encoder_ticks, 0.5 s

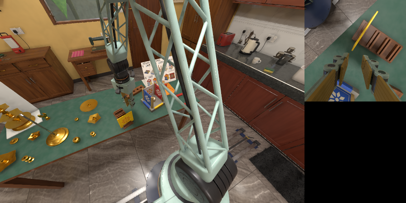R joints -13 29 129 -3 22 66, 586 122 979, 0 -2 -100, 77 64 -1, 34. Torso joints 158. Camera 51 177 1585, 60 -28 -75, -42 -91 0
1899,2373,3518,2014,2302,2800,34,158

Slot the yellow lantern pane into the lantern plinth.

1815,2384,3534,2056,2276,3121,34,158
